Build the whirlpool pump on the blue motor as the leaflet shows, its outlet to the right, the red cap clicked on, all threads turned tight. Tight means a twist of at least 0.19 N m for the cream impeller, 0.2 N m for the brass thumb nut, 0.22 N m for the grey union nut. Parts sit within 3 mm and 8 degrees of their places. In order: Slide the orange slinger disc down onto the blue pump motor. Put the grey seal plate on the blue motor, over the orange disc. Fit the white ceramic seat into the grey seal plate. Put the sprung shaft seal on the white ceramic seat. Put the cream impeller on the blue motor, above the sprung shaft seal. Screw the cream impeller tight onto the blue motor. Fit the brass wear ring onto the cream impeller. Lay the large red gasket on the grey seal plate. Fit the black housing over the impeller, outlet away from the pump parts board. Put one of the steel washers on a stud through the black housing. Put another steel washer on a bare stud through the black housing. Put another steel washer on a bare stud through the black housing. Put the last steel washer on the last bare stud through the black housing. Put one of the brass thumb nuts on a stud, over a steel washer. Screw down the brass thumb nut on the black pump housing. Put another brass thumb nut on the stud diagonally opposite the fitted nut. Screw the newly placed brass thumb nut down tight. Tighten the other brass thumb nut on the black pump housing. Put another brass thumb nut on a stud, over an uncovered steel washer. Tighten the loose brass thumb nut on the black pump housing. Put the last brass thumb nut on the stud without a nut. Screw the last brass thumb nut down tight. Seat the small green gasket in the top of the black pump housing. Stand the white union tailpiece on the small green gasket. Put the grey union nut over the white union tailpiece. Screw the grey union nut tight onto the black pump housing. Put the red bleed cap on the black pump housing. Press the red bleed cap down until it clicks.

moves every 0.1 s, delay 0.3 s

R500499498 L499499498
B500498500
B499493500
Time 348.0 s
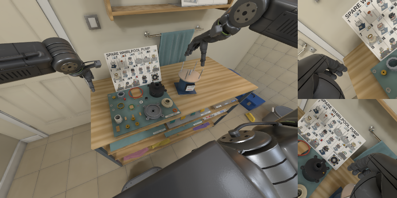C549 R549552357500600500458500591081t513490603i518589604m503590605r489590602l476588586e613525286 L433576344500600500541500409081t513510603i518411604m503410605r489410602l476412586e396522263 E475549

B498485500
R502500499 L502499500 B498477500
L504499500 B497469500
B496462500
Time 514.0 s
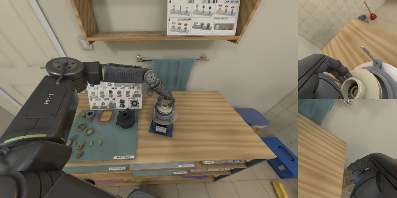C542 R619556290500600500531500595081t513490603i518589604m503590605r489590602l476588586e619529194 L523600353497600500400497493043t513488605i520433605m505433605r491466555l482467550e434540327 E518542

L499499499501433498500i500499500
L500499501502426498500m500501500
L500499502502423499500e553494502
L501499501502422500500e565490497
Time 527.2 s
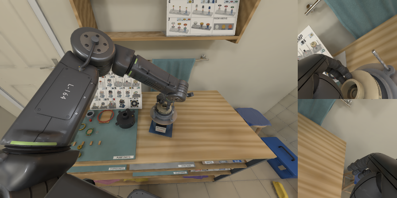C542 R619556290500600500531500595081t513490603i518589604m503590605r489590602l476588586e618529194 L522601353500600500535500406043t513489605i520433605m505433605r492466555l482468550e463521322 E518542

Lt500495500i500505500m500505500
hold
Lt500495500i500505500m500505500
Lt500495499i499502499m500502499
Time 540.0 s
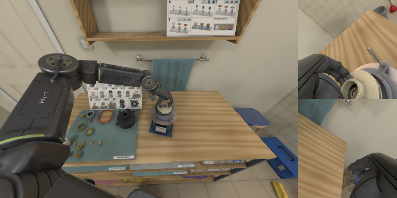C542 R619557290500600500531500595081t513490603i518589604m503590605r489590602l476588586e619529194 L522601352501600500402501481032t514483604i520438605m504438605r492466552l483467547e432537326 E518542

L498499499500519500500t498479495i500511498m501510497r500499498l500499498e504512503
L498499498500517500500t497481495m501509497l500499499
L499499498500515500500t495481495
L499499498500512500500t494479494i499513497m501510497r499499499l500499499
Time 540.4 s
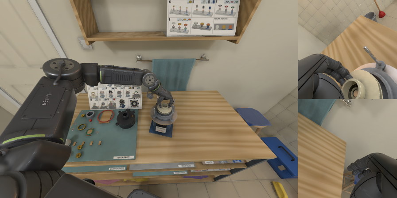C542 R619557290500600500531500595081t513490603i518589604m503590605r489590602l476588586e619529194 L522601352500600500400500496033t516483605i520438605m505439605r492467549l483467544e432541326 E518542

L498499499500500500500t493475492i499515496m501512496
hold
Lt492475492r500499499
hold
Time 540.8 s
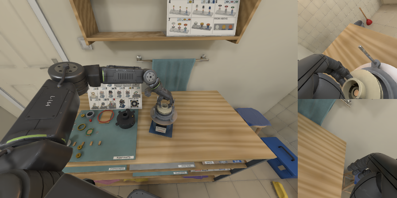C542 R619557290500600500531500595081t513490603i518589604m503590605r489590602l476588586e619529194 L522601353500600500401500511032t518483604i520437606m504439605r492465548l482466543e433544327 E518542

hold
Lt495476493
Lt496488498i499507499m501506499
Lt500501500i499500500m499500500
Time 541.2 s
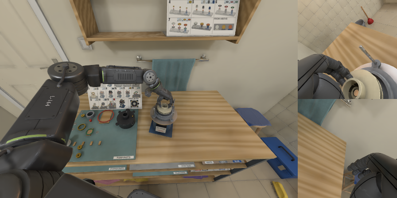C542 R619557290500600500531500595081t513490603i518589604m503590605r489590602l476588586e619529194 L522601353500600500400500508032t517483604i520438605m504439605r492464547l482465542e433543327 E518542

Li500499500m500499500
Lt499501500i500499500m500498500
Lt499502500i500499500m501498500
Lt500503500i500497500m500497500
Lt498509500i500491500m501491500r500500501l500500502
Lt497508500r500502505l500501502
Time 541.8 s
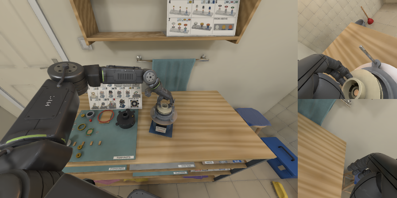C542 R619557290500600500531500595081t513490603i518589604m503590605r489590602l476588586e619529194 L522601353500600500400500508037t517485605i520435606m504437606r492464547l482465542e433543327 E518542

Lt497505500i500496500m501494500r500501504l500502505
Lt497502500m500499500l500501503
Lr500500505
Li500501500l500500501
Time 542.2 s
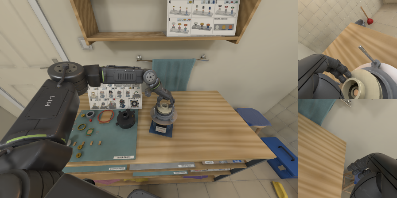C542 R619557290500600500531500595081t513490603i518589604m503590605r489590602l476588586e619529194 L522601353500600500400500508052t515492605i520427606m505429606r492466549l482466544e433543327 E518542

Ll500500501
Ll500500501
L499494499l500500501
L499486499l500500501
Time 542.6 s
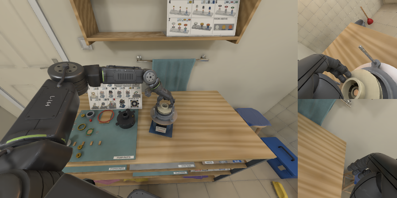C542 R619557290500600500531500595081t513490603i518589604m503590605r489590602l476588586e619529194 L522601353500600500400500508053t513494605i520428606m505428606r492466555l482467547e433543327 E518542

L499477499l500500501
L499471499l501501502
L499474499
L499482499l501500501
hold
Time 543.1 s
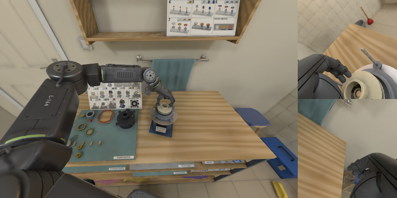C542 R619557290500600500531500595081t513490603i518589604m503590605r489590602l476588586e619529194 L522598353500600500400500508053t513494605i520428606m505428606r492466555l481467548e433542327 E518542

hold
hold
hold
L485502504t500504500i500496500m500496500e491502498
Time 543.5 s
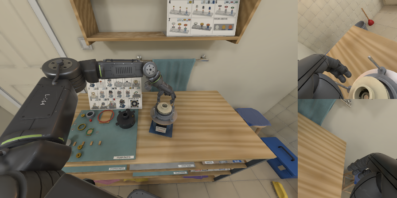C542 R619557290500600500531500595081t513490603i518589604m503590605r489590602l476588586e619529194 L522592353500600500400500508053t513494605i520428606m505428606r492466555l482467550e432540327 E518542

L470505510500501500500e480506495
L451510516500502500500e467511491
L438514518e461513488
L430517518e456515484
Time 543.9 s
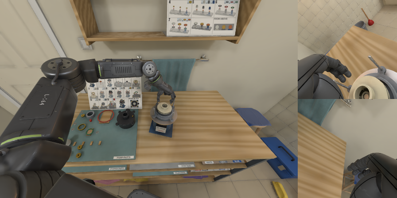C542 R619557290500600500531500595081t513490603i518589604m503590605r489590602l476588586e619529194 L521592353500600500400500509056t513495605i520426606m505427606r492466555l482467550e432540326 E518542

L426519517500500500500e455516481
L424520514500498500500e456516479
L423521512500496500500e456514475
L423521509500493500500
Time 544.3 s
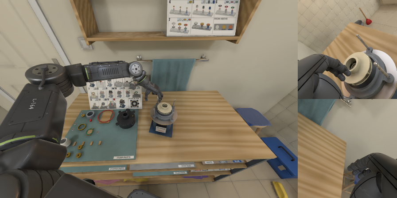C542 R619557290500600500531500595081t513490603i518589604m503590605r489590602l476588586e619529194 L503596359500600500401500510060t513497605i520424606m505425606r492466555l482467550e421543323 E518542

L423521506500490501500
L423521504500486501500
L423521501500482501500
L425521499500478500500
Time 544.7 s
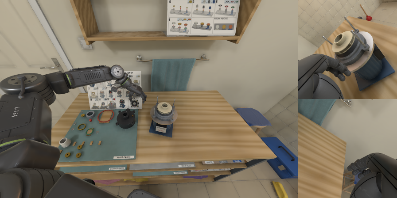C542 R619556290500600500531500595081t513490603i518589604m503590605r489590602l476588586e619529194 L480602363501600500400501505061t513497605i520424606m505425606r492466555l482467550e407547316 E518542

L428520497500475500500
L434519496500474500500
L440517495500473501500
L445515494500473501500
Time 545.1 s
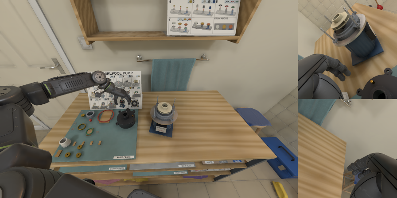C542 R619556290500600500531500595081t513490603i518589604m503590605r489590602l476588586e619529194 L457609364501600501401501486061t513497605i520424606m505425606r492466555l482467550e394552304 E518542

L450514493500473501500
L453513493500473500500
L456512493500473500500
L458512493500473500500
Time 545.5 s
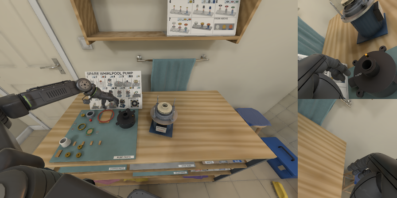C542 R619556290500600500531500595081t513490603i518589604m503590605r489590602l476588586e619529194 L438614363500600500409501459061t513497605i520424606m505425606r492466555l482467550e385554292 E518542

L459511492500473500500
L461510491500473501500
L462510491500473501500
L463510490500473501500
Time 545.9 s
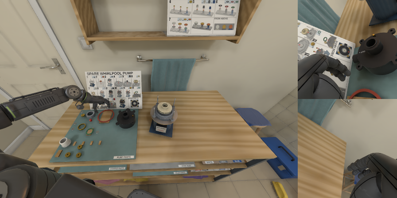C542 R619556290500600500531500595081t513490603i518589604m503590605r489590602l476588586e619529195 L424618361500600500424501435061t513497605i520424606m505425606r492466555l482467550e380556282 E518542

L465509490501473500500
Re501500500 L465509490501473500500e495502477
L466509490501473500500e496504479
L467509489500473500500
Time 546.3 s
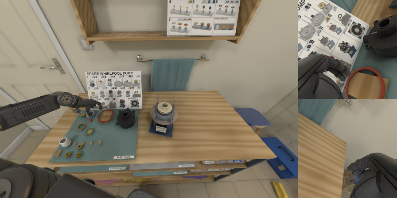C542 R619556290500600500531500595081t513490603i518589604m503590605r489590602l476588586e619529195 L413621359500600500446500416061t513497605i520424606m505425606r492466555l482467550e377556274 E518542

L468509488500472500500
L468509488500472500500
L468508487500472500500
L469509487500473501500
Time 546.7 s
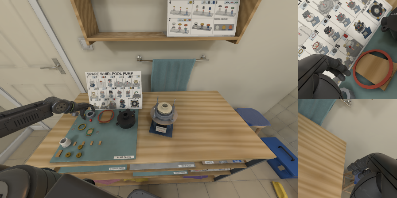C542 R619557290500600500531500595081t513490603i518589604m503590605r489590602l476588586e620530195 L402625356500600500472500404061t513497605i520424606m505425606r492466555l482467550e376557267 E518542

L469508486500473501500
L472508487500475501500
L475508488501477500500
L480513490500482500500e500506494
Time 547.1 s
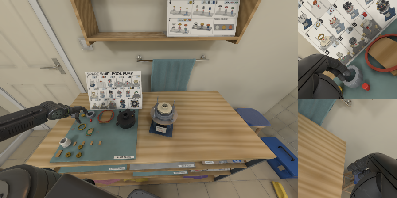C542 R619557290500600500531500595081t513490603i518589604m503590605r489590602l476588586e620530195 L393628352500600500501500400061t513497605i520424606m505425606r492466555l482467550e375557262 E518542

L485517492500487500500
L491515495500492501500
hold
hold
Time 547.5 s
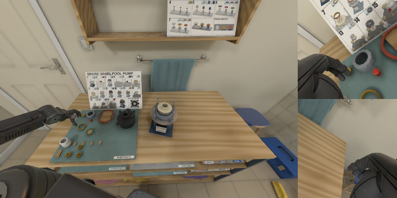C542 R619557290500600500531500595081t513490603i518589604m503590605r489590602l476588586e620530195 L385631349500600500525500403061t513497605i520424606m505425606r492466555l482467550e375558259 E518542

hold
hold
hold
hold
